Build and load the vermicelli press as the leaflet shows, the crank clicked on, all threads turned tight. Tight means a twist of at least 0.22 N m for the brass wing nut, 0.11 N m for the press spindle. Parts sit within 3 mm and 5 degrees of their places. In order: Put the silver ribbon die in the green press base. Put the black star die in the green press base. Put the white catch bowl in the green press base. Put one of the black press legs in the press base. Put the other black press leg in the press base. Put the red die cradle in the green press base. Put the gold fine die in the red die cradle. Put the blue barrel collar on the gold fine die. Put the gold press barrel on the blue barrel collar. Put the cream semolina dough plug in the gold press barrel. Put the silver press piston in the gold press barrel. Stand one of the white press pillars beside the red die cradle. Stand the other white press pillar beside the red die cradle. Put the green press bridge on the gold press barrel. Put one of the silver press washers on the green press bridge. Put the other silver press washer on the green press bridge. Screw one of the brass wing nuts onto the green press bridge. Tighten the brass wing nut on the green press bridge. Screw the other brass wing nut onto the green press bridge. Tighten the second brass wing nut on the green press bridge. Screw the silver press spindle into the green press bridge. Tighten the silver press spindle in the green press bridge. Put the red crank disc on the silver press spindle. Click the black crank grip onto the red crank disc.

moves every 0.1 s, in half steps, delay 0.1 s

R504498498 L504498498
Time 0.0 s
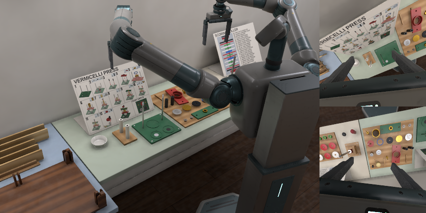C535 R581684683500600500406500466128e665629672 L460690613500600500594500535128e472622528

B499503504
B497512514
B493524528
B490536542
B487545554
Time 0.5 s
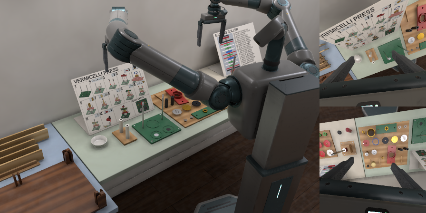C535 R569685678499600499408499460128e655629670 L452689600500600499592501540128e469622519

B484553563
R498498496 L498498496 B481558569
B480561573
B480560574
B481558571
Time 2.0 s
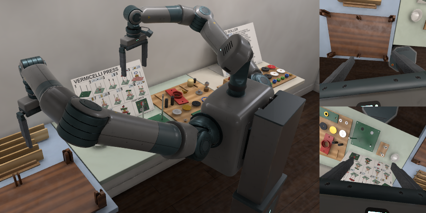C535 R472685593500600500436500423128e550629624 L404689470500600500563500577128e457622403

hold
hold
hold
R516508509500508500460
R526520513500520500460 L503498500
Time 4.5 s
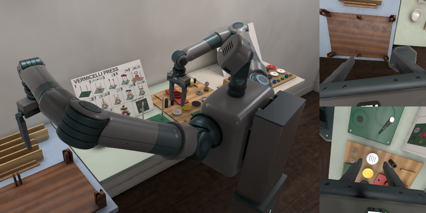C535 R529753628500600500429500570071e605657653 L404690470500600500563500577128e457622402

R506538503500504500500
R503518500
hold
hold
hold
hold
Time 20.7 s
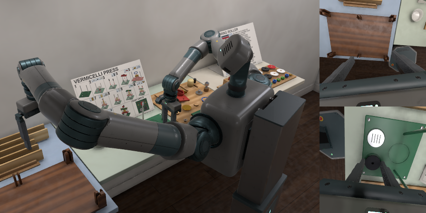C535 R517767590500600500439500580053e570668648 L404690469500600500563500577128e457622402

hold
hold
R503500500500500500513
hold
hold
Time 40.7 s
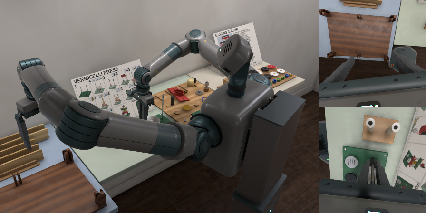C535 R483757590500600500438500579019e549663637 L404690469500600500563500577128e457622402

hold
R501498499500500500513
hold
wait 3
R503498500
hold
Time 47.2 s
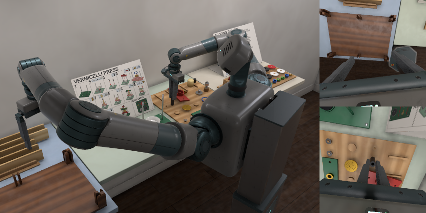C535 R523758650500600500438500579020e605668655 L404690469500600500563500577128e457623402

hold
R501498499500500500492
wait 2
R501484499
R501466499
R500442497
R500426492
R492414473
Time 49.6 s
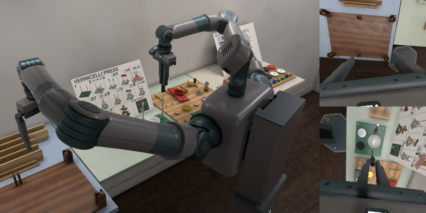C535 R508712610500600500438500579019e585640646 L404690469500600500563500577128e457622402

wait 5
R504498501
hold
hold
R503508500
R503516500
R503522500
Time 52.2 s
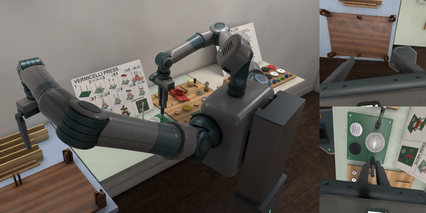C535 R508748610501600500438500579019e580657650 L404690469500600500563500577128e457622402

R503552500
R503536500
R503520500
hold
hold
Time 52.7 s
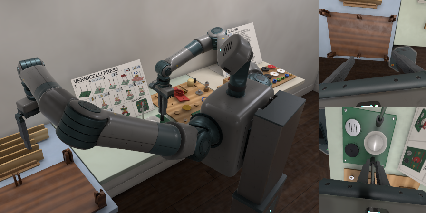C535 R508758610500600500438500578019e579664650 L404690469500600500563500577128e457622402

hold
R503498500500500500513
hold
hold
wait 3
R503482500
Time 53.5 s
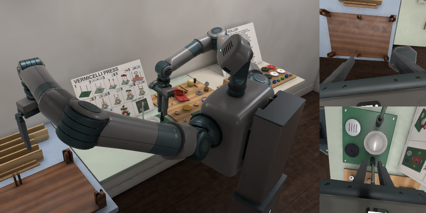C535 R508758610500600500438500579032e579664650 L404690469500600500563500577128e457622402

R503464500
R503440500
R503424500e514456497
R503414500e514448494
R501408501
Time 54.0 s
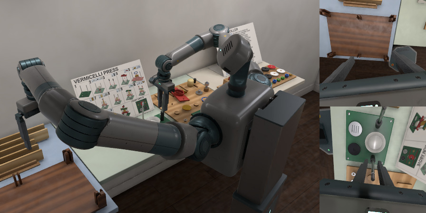C535 R508748610500600500438500579032e580660650 L404690469500600500563500577128e457622402

R503406500
R503406500
R503406500
R504410504
R516436530500490500500
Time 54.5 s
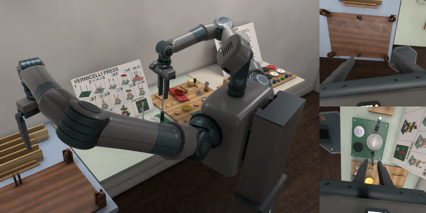C535 R508729610500600500438500579032e583650648 L404690469500600500563500577128e457622402

R528472561500480500500e546500509
R538512592500470500500e563526520
R546540607500464500540e569542522
R549556612500462500540e569552522
R548560614500462500536e569552520
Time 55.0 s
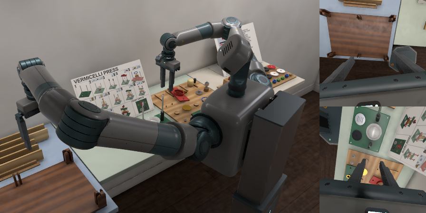C535 R514727625500600500426500567062e593650650 L404690469500600500563500577128e457622402

R548560614500462500500e562550516
R548560614500462500500e559550513
R549562615501460501500e551544509
R549562615501460501500e547546508
R549562615501460501500e538540505
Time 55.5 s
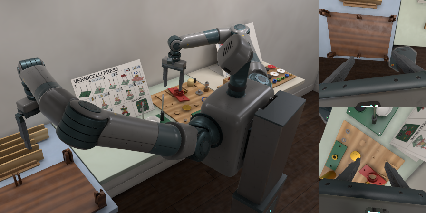C535 R523740649500600499410500544083e607660654 L404690469500600500563500577128e457622402

R548560614503462500500
R545558608503464500500
R543552599503466500500
R533542579501472501500
R527530560501480501500
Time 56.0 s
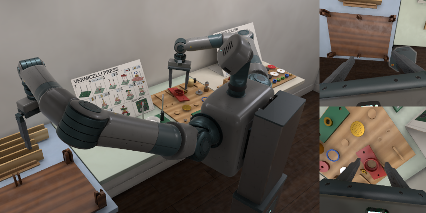C535 R532752671500600499402500519083e614668654 L404690470500600500563500577128e457622402

R516516536501488501500
hold
hold
hold
hold
hold
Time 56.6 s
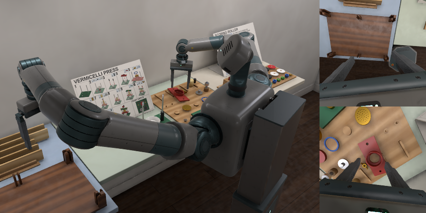C535 R535756677500600500401500512083e616671655 L404690470500600500563500577128e457622402

hold
R500498497
R498498496
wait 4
R501502499499500504500
R500508497496500507500
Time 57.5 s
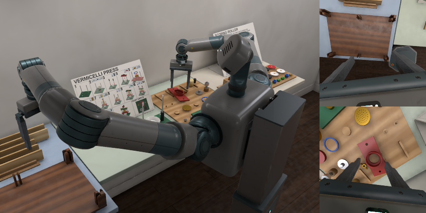C535 R534756677500600500401500512083e615671655 L404690470500600500563500577128e457622402

R497514497492500515500
R497522497490500520500
R497532497490500520500
R499540499492500517500
R499538499
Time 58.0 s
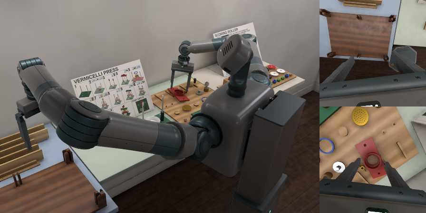C535 R534759676490599495401491512083e620674654 L404690470500600500563500577128e457622402

R501532499
R501520499
hold
hold
R501498499500500500473
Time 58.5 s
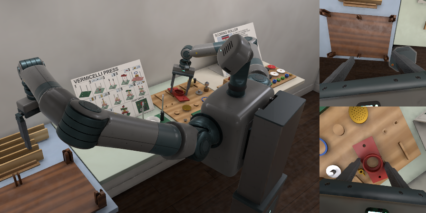C535 R533765676486599493402487512083e621677654 L404690470500600500563500577128e457622402

hold
hold
R501498499
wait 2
R501482499
R500464497e494482500
R498434493500504500500
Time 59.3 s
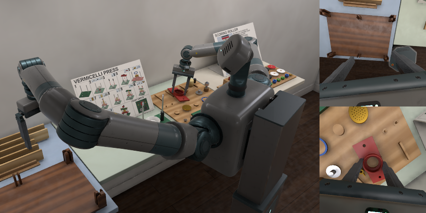C535 R533765676486599493402487512065e621677654 L404690470500600500563500577128e457622402

R494414483501508499500
R484404461501520496500
R472406439501530493500
R462410422501538490500
R461414415499542489500
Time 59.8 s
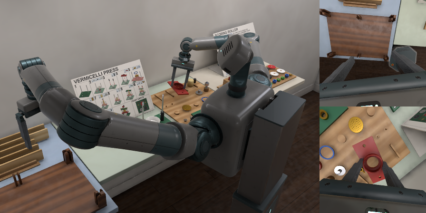C535 R531750672487599495403489521065e621670654 L404689470500600500563500577128e457623402

R461416413499544489500e448446498
R461416413501546490500e442442496
R459416411501546490500e436438493
R460416410501546490500
R460418410501546490500
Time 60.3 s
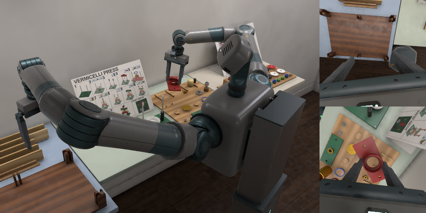C535 R522733654494600499414495551065e612660653 L404690470500600500563500577128e457622402

R460426410501546490500
R458444410500546492500
R458462410498546496500
R458482410499546499500e433464482
R458492410500546500500e433470482
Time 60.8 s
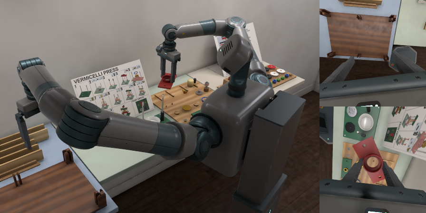C535 R513720636500600500435500576065e597649651 L404690469500600500563500577128e457622402

R456498409500546500500e430472479
R458502407500546500500e425478478
R456502409500546500500e425478475
R456502409499546501500e425478472
R459502414499544501500e426482471
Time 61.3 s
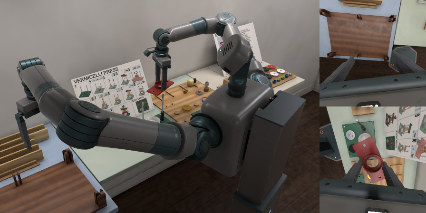C535 R504720617500600500463500593065e583643646 L404690469500600500563500577128e457622402

R464502421499540501500e432482471
R472500436500532500500e445486474
R479500451500524500500e457490479
R489498471e474494487
hold
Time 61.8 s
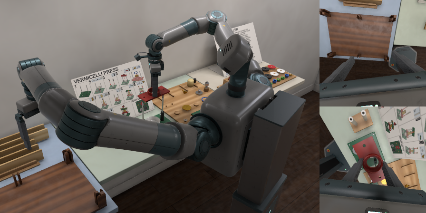C535 R496720602501600500489500599065e571639641 L404690469500600500563500577128e457622402

R503496497499502501500
hold
hold
R503498500
hold
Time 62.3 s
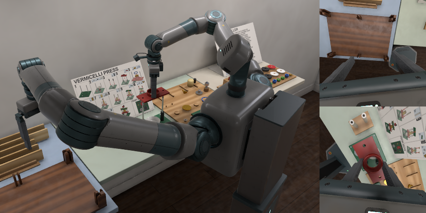C535 R495720600500600500492500600065e570639640 L404690469500600500563500577128e457622402

hold
hold
R504498501
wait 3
R503506500
R503514500
R503520500
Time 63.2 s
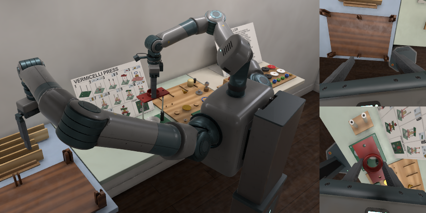C535 R495721600500600500492500600065e570639640 L404690469500600500563500577128e457622402

R503522500
R503524500
R503528500
R504532501
R504540501
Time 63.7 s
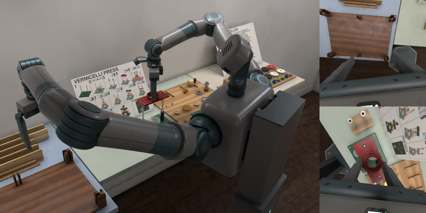C535 R495726600500600500492500600065e569642641 L404690469500600500563500577128e457622402

R503552500
R503564500e483532504
R503574500
R503580500
R503578500
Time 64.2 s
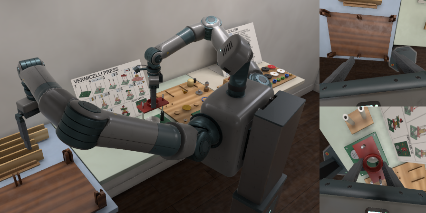C535 R495738600500600500492500600065e566647642 L404690469500600500563500577128e457622402

R504568498
R504552498
R503536500
R503518500
hold
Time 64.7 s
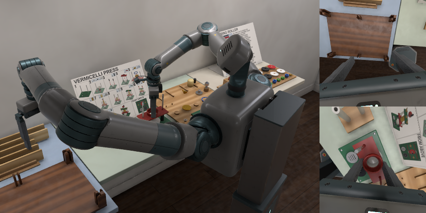C535 R495751600500600500492500600065e564655643 L404690469500600500563500577128e457622402

hold
hold
R503500500500500500513
hold
hold
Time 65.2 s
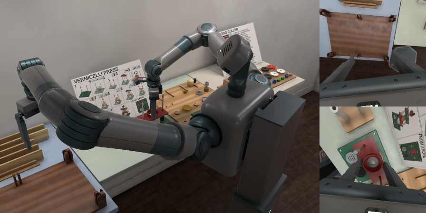C535 R495752600500600500492500600078e563656643 L404690469500600500563500577128e457622402

hold
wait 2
R503480500
R504460501
R507428504e517458496
R515404511500496500500e530446497
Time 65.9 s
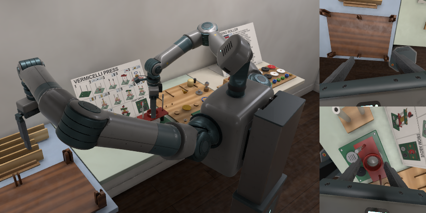C535 R495749600500600500492500600078e564655643 L404690469500600500563500577128e457622402

R526384519500492500500e548438501
R541378529500486500500e565442506
R560388544500480500500
R576408559500476500494
R591452572500470500500
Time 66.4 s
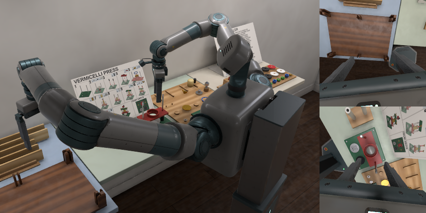C535 R502727606500600500483500599078e575643644 L404690469500600500563500577128e457622402

R600498578499468499500
R598544576500468497500e605546533
R591574572501470499500e593556528
R585592567501472499500e586562524
R582598564500472500500e584568520
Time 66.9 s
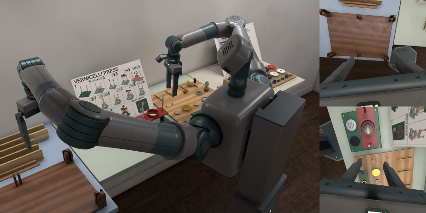C535 R521730621500600500462500593072e598648650 L404690470500600500563500577128e457622402

R582600561500472500500e581566515
R582600561500472500500
R578596560500474500500
R572588555500476500500
R559572545501482501500
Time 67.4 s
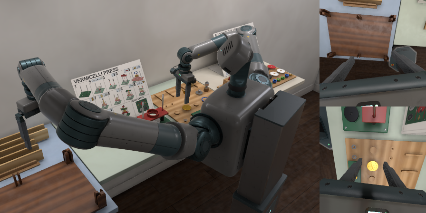C535 R536749633500600499446501584072e616662653 L404690469500600500563500577128e457622402

R545552533503486500500
R526530519
hold
hold
R503500500500500500500
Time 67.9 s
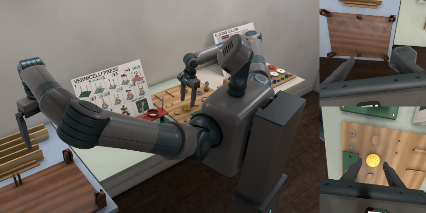C535 R544760640500600500438500579072e625668653 L404690470500600500563500577128e457622402

R503498500
hold
hold
R501514499
R501528499
R501538499
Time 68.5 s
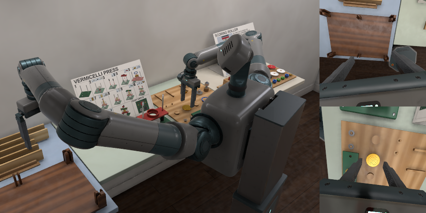C535 R544760640500600500438500579072e625668653 L404690470500600500563500577128e457622403

R501536499e489508503
R501524499
R501512499
hold
R501500499500500500476
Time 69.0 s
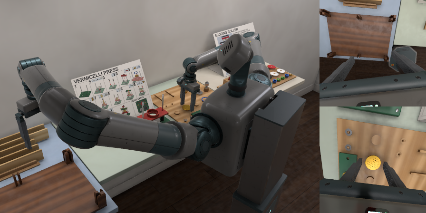C535 R544766640500600500439500579072e623670654 L404690470500600500563500577128e457622402

hold
hold
hold
R503498500500500500494
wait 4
R500498500
hold
hold
hold
R501482499
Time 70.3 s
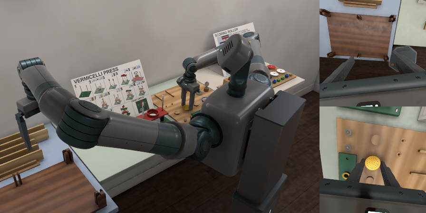C535 R544767640500600500439500579053e623670654 L404690470500600500563500577128e457622402

R501464499
R497442494
R490424488
R472414474
R453408460e449450499
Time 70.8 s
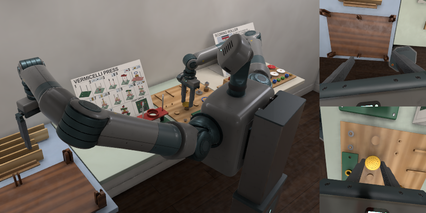C535 R543759639500600500439500579053e624668653 L404690470500600500563500577128e457622402

R438406449e431442499
R431402442
R428402440
R429402438
R429404438
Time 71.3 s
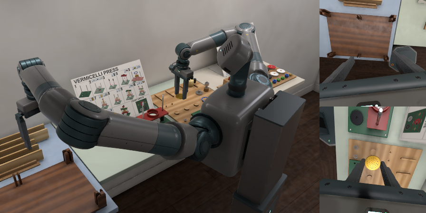C535 R531740630500600500439500579053e612657653 L404690470500600500563500577128e457622403

R426406438e413438480
R420420433e404440475
R412438428e392448470
R406468422500502500500e381466467
R404498421e378484467
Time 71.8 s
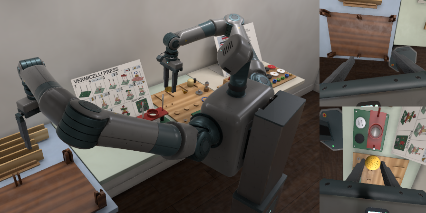C535 R515723616501600500439500579053e593645649 L404690469500600500563500577128e457622402

R419542431e390510475
R438580446e407532483
R459602462
R472604474
R481588482
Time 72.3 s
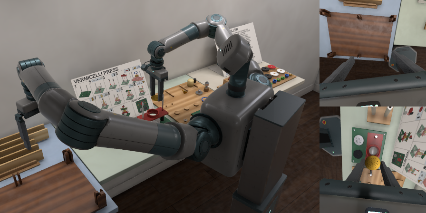C535 R499731603501600500439501580053e571646643 L403690469500600500563500577128e457622402

R488566486
R494538492
hold
hold
hold
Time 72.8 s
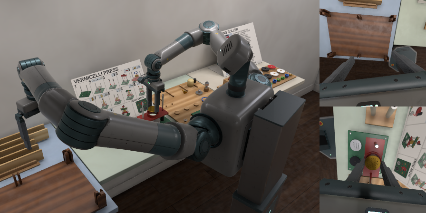C535 R495744600501600500439500580053e565653643 L404690469500600500563500577128e457622402

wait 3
R504498501
hold
hold
R503508500
R503516500
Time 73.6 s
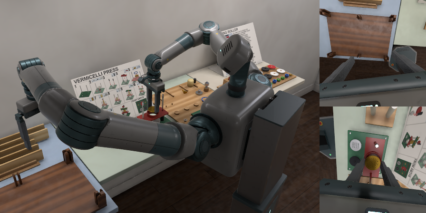C535 R496745601500600500439500579053e565653643 L404690469500600500563500577128e457622402

R503522500
R503522500
R503516500
hold
hold
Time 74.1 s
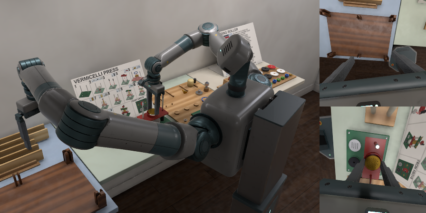C535 R496749601501600500439500579053e565656644 L404690469500600500563500577128e457622402

hold
R503498500500500500513
hold
hold
hold
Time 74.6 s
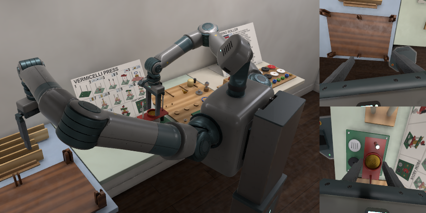C535 R496749601501600500439500579066e565656644 L404690469500600500563500577128e457622402

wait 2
R503482500
R504460501e510474498
R512430508e523458499
R523406516499502501500e540448501
R535386527500504500500
R548382536500504500507
